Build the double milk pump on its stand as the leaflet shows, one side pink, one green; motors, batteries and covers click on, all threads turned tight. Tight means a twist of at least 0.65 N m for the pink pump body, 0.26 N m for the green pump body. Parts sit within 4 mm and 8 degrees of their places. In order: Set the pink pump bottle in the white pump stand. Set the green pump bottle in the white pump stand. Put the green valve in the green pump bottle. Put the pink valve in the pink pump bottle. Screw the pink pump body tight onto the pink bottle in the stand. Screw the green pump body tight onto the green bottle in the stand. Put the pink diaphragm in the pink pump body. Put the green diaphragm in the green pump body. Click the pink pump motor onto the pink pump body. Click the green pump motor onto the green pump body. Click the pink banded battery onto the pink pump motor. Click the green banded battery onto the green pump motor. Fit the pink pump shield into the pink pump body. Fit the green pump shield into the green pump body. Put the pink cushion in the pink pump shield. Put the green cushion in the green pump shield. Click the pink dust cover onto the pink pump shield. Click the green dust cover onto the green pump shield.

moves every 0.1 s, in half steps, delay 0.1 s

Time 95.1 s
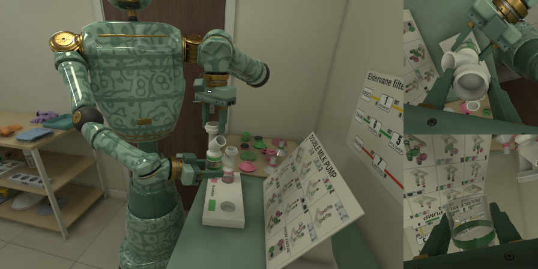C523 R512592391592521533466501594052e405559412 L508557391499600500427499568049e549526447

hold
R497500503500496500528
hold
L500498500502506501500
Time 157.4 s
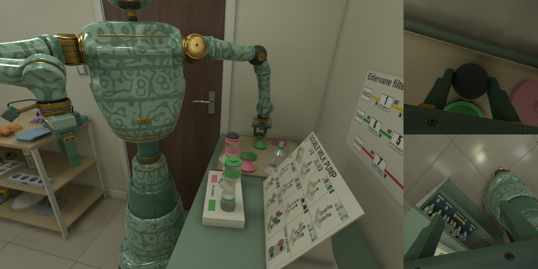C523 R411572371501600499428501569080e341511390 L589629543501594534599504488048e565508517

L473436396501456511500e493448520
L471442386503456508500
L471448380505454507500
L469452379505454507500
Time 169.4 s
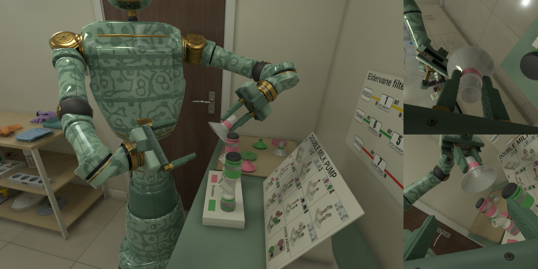C523 R487560379577500564550564441100e402548402 L512552388421554471560576475030e562531476

L433516490444540505500
L459522502462528504500
L480516504480514502500
hold
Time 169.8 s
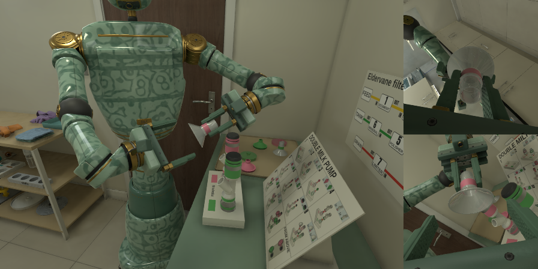C523 R487560379577500564549564441100e402549402 L501556387413543475549564441030e557540473

hold
hold
R500500500
hold
L500500503
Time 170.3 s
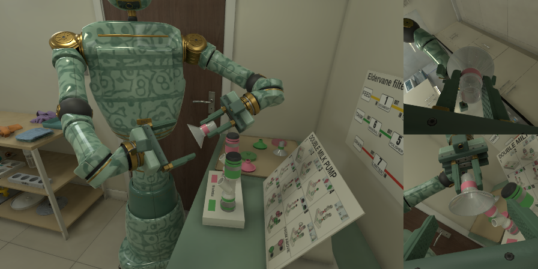C523 R487560379577500564549564441100e403548401 L501556387413543475549564441030e557540473

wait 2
L499498502
hold
R502500504
R511502515500500497500
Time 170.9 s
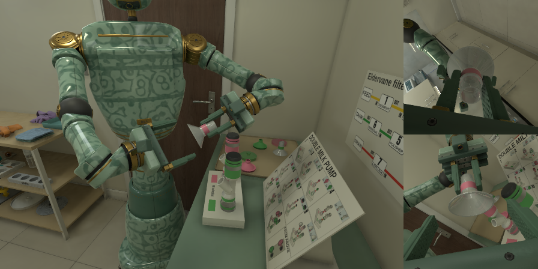C523 R487560379577500564549564441100e403548402 L501556387414543475549564441030e557540473

R525504526
R529502530
R528502529
R523502525501500498500
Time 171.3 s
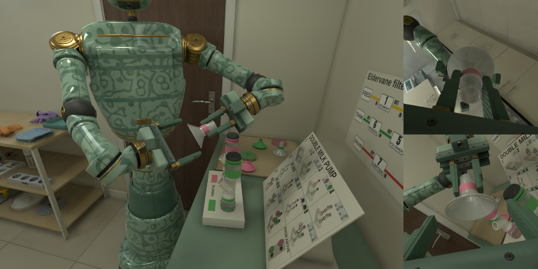C523 R492561384577499564550563441100e405551405 L501556387414543475549564441030e557540473

R518502518
R511500509
hold
hold
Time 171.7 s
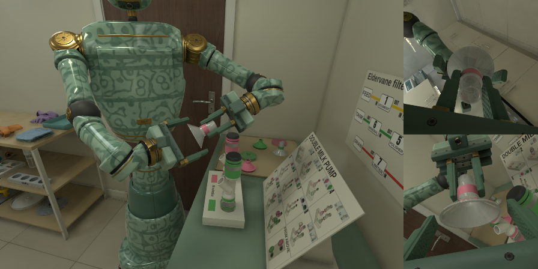C523 R495561387577498564551563441100e406552406 L501556387414543475549564441030e557540473

hold
R499500502500500500474
hold
hold
hold
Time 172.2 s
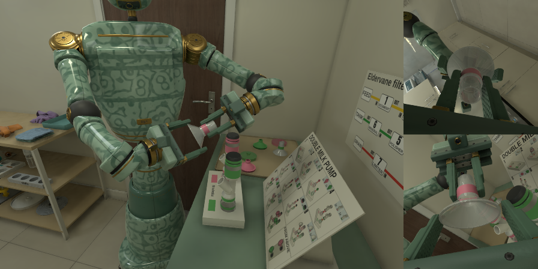C523 R495561387577498564551563441078e406552406 L501556387414543475549564441030e557540473

hold
R500498500498500499495
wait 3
L499500502500502500520
hold
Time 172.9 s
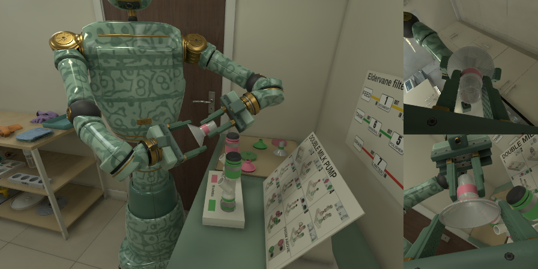C523 R495561387577498564551563441078e406552406 L501556387414543474550564441030e557540473

R499498502500500500500
hold
R499500502 L503496503
L512492505
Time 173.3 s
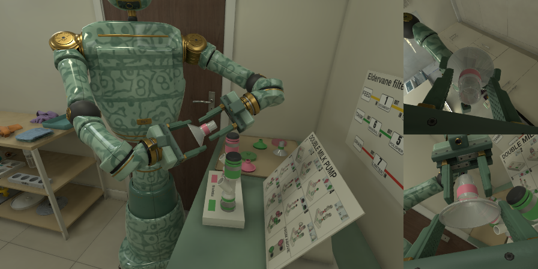C523 R495561387577499564551563441078e406552406 L501556387413543475549564440050e557540473

L529484509
L546476513
R502496504503502505500 L567476517493498496500
R508490509511502515500 L584486522476496488500
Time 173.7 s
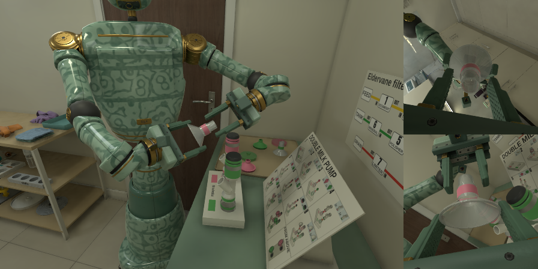C523 R495561387577499564550563441078e406552406 L509552390414544475549563440050e560536477

R520484520527504531500 L599504529466496481500
R533478529542506549500 L608524540461496478500
R542482541557508559500 L609542548462498473500
R544490553566512561500 L604552554468500470500
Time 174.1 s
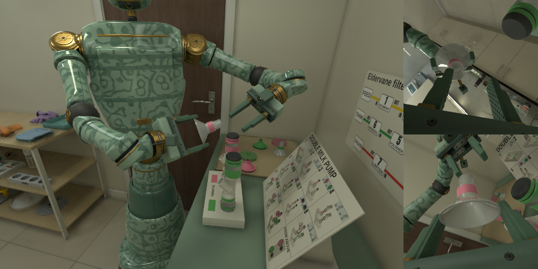C523 R501557392578506562527587458078e404554407 L531555397421547460559539429050e564532492

R536512565569516561500 L598558560472502468500
R520540575566518561500 L595560568476504466500
R503566574560524562500 L590560574479508466500
R491584569552528563500 L583560578483510464500e496488551
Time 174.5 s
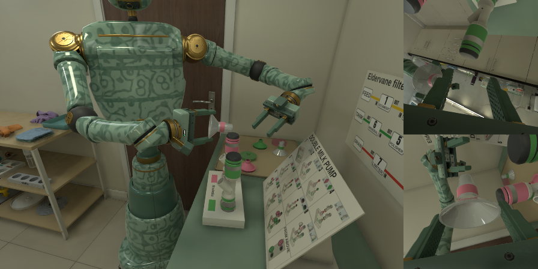C523 R507563406581514556480598505078e398561411 L552567410433555451563509423050e565526506

R486596556546534560500 L580562582487512463500e486516551
R486600544543538555500 L578562587493512462500e483522548
R490588531538534545500 L576560593496512462500e483514548
R494562519528526532500 L573560596498514462500
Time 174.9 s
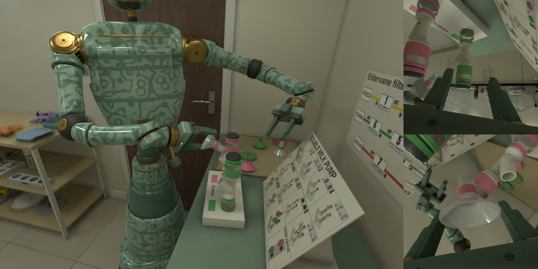C523 R505583417584533543449573544078e389567414 L570581428445568451556485418050e561529517

R498536509518516518500 L572560601503516463500
R499516502 L568556602506518463500
R498504499502502501500 L565554605510518461500
L563554611514518462500
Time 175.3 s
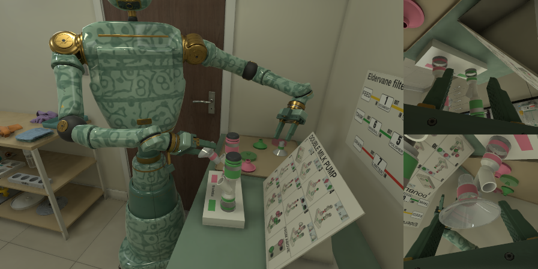C523 R505590419584538538446561557078e388567415 L585593450461582457540473412050e557532525

L560552614517520465500
L557552615519520466500
L553552616522518468500
L551550619526518470500e481506526
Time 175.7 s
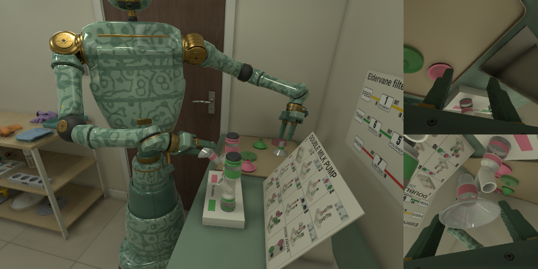C523 R505590419584538538446562557078e388567415 L598604474479594472520476405050e552535531

L548550620527516471500e485504521
L542552617528514474500
L532548601527512481500
L523540572522508487500
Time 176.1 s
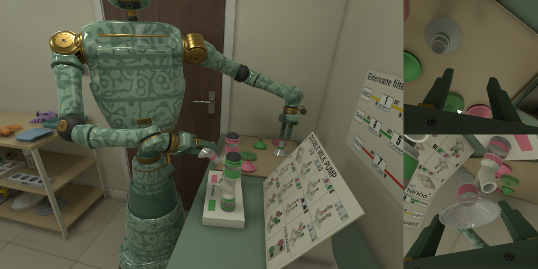C523 R505590419584538538446562557078e388567415 L608614499495600493506493400050e549536535

L513526540512504492500
L501514517
hold
hold
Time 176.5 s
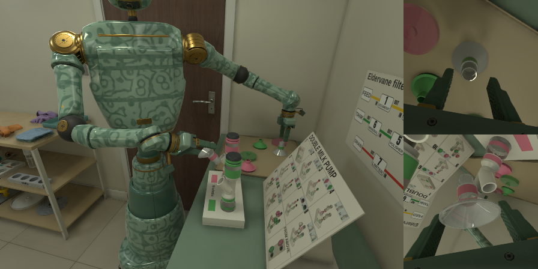C523 R505590419584538538446562557078e388567415 L610619507500600500502500400050e549538534

hold
hold
hold
L498500499
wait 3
R503502518e500500497
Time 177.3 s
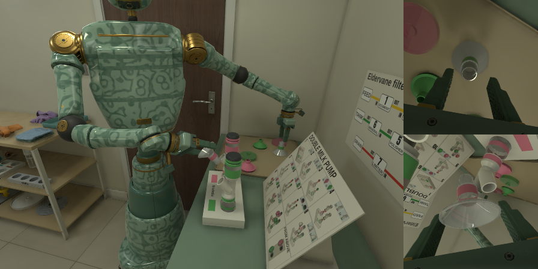C523 R505590419584538538446562557078e388567415 L610619507500600501502501400050e549538534

R504504535e500504503
R503504542500498500500e501510511 L500498500
R505502544503498500500e503510515
R506504539
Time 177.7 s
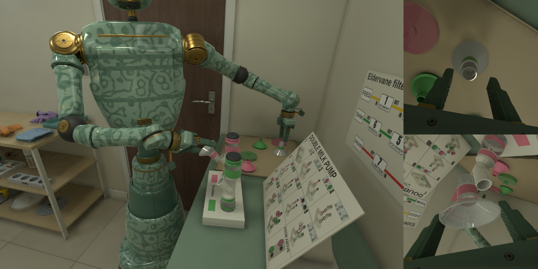C523 R506591426584538539445561557078e389569416 L610619507500600500503500400050e549538535

R506504536
R507506532500498500500
R506506526
R504506520
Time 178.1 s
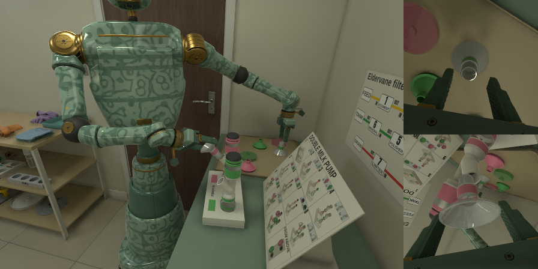C523 R507592433584538540445561557078e390570419 L610619507500600500503500400050e549538534

R505504515501500498500
R505504510
R506506505
R509508502
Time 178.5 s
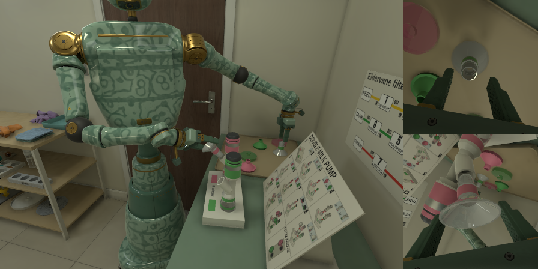C523 R508594436584537540445561558078e391571421 L610619507500600500502500400050e549538534

R511512499
R513514498
R514512499
R514512499
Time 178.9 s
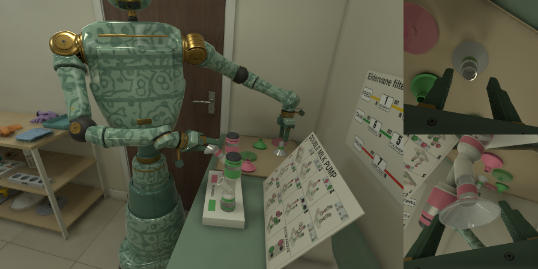C523 R511596436584537540445561558078e394571422 L610619507500600500502501400050e549538534

R513512498
R507508498
hold
hold
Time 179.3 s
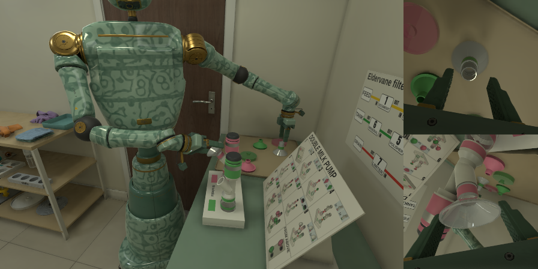C523 R513598436584537540445561558078e396571423 L610619507500600500502501400050e549538534

hold
hold
L499520502
L499540502
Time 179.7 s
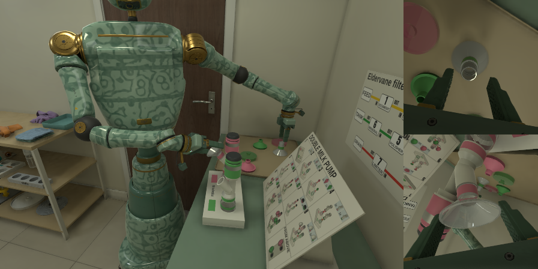C523 R513599436584537540445561558078e396571423 L610620507500600500502500400050e549539534

L499546502498498499500
L499542504
L499536504
L499528502
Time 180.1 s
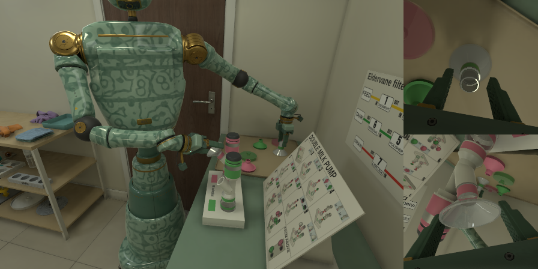C523 R513599436584537540445561558078e396571423 L610629507500600500503500400050e548544530

L500516500
hold
hold
hold
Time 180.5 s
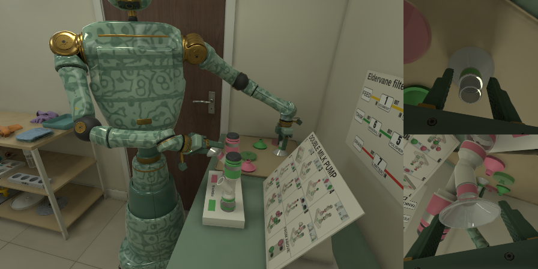C523 R513599436584537540445561558078e396571423 L610632507500600500503500400050e548545528

hold
hold
L499498502
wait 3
R500500500500500500522 L500500500500500500475
hold
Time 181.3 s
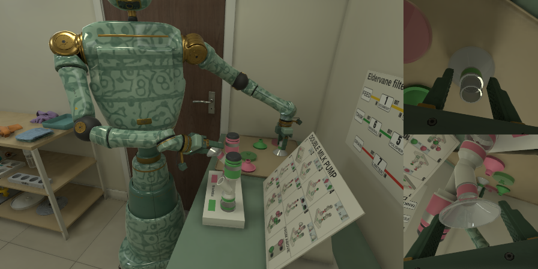C523 R513599436584537540445561558078e396571423 L610632507500600500503500400050e548545528

L500498500
hold
R494496498
R484492494 L500500500500500500493
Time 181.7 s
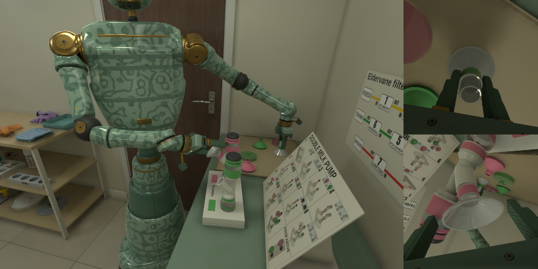C523 R513598436584537540445561558100e396571423 L610632507500600500503500400030e548545528

R462480486 L500492500500500500504
R436462480 L498478499
R423438474503502500500 L503462497505500494500
R424412469504506495500 L513446490515498479500
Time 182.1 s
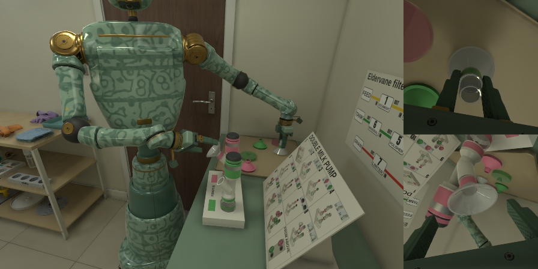C523 R501590431584537539446560558100e383570417 L610628507502600501503501400030e548542531

R439388464502506491500 L521440476524494465500
R461374462500504487500 L521444457529492457500
R487368460497506485500 L518448442527490450500
R505368460497506485500 L512452437522488443500
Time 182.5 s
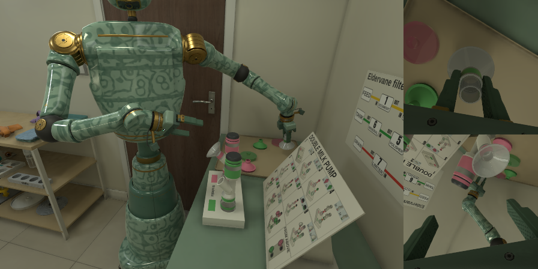C523 R492565423589531535454565561100e374564408 L615616499531592522512519403030e551534533

R522382461498508487500 L503454437515488439500e508510478
R538406461499510492500 L497452439509490437500
R544444467498508496500 L491452440502492436500
R539482478500506497500 L487454441496496436500
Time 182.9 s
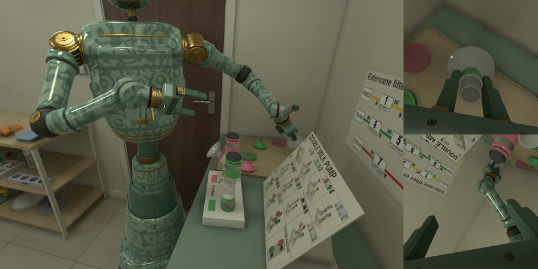C523 R499545415592526529462568562100e381556401 L614606486566567533528518406030e552538529

R526502488 L481454442492500435500
L476452442486506436500
R500500500500502500500 L473452443481512436500
R499500502 L469454444478516439500
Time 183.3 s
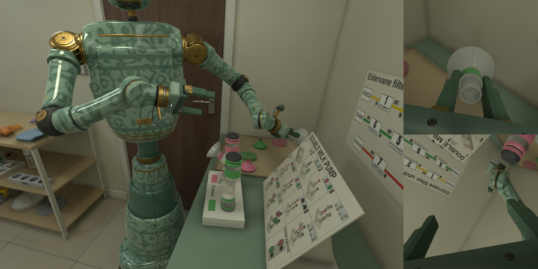C523 R503546413593525527463568563100e384556402 L610595473591532525528495404030e547550525

L466456447476520442500
L465458449473526445500
L462458449470532448500
L459460452469536453500
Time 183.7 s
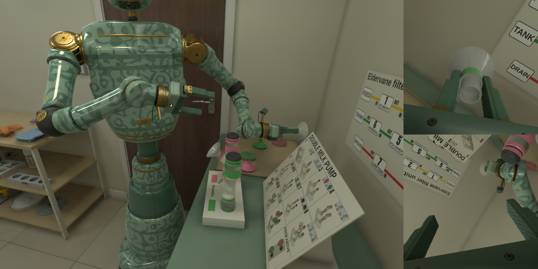C523 R503546413593525527464568563100e384556402 L602585461600495505503468405030e543555523

L456460452467540456500
L454460453467544459500
L452462454470548461500e509496492
L451462456472552465500
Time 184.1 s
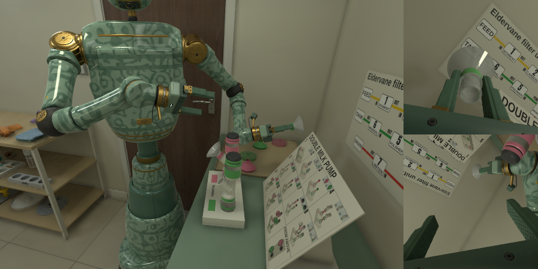C523 R503546414593525527463568563100e384557402 L592577451590463479462452421030e543556522

L450462457471554470500
L448462459472558474500
L446464459475562476500
L444466460478564479500
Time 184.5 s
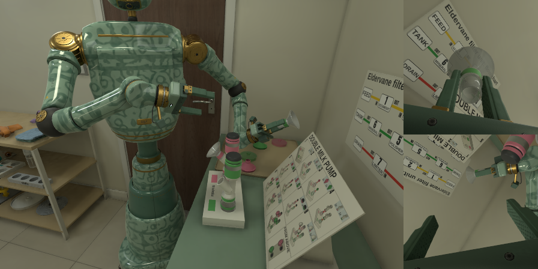C523 R503546413593525527463568563100e384557402 L581569441566439455425451456030e545554521

L445466463483564480500
L443468465486566483500
L442470466489570485500e528474479
L441470468492570488500e529472475
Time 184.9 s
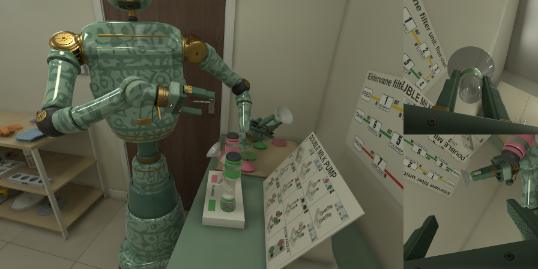C523 R503546414593525527464568563100e384557402 L568562433530427439409459504030e550550517

L439470469496570489500
L438472471500570487500
L438474474505570488500
L438476474509572489500
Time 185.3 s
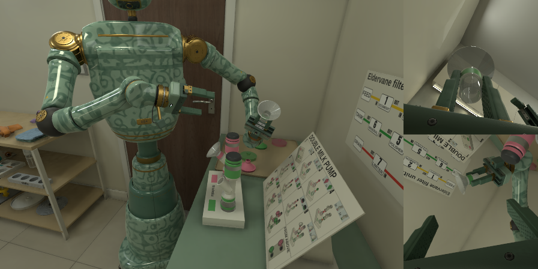C523 R503546413593525527464568563100e384557402 L554556427489426434420467550030e556544512

L439476477513570490500
L439478479519568490500
L437480481523568488500
L437480481526566485500
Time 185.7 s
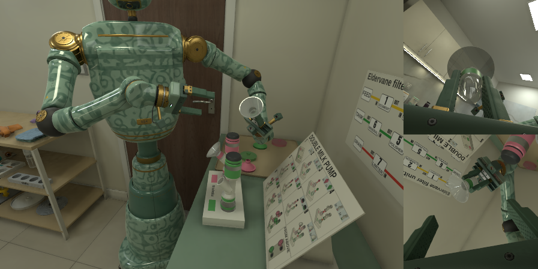C523 R503546413593525527464568563100e384557402 L541552422451436441453463580030e560537507

L437482481530564483500
L438484484533560483500
L438488487537558481500
L438492489538554477500
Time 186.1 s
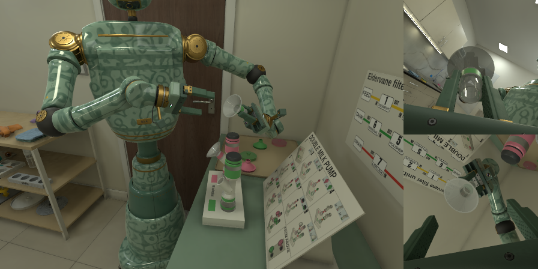C523 R503546413593525527464568563100e384557402 L527549419420457458485446583030e563532502

L446496493534544479500
L461500496524530484500
L477502499515518489500
L490500499
